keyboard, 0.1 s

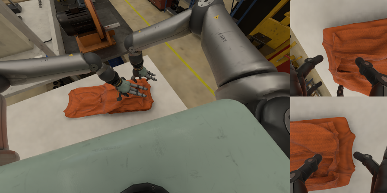R -24 597 430, 11 99 6, 99 -12 12, 65, tips 0 -44 145, 23 98 133, 0 39 146, -23 103 129. L -82 573 296, 43 90 -2, -89 43 12, 67, tips 0 44 145, 23 -101 130, 0 -40 147, -23 -103 129. Base. Camera 737, 0 90 44, 100 0 0

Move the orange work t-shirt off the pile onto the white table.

R> a1 f1 w3 j1 x10 thumb 0 2 0 L> d6 f2 s3 q1 j2 x13 thumb 0 -2 0
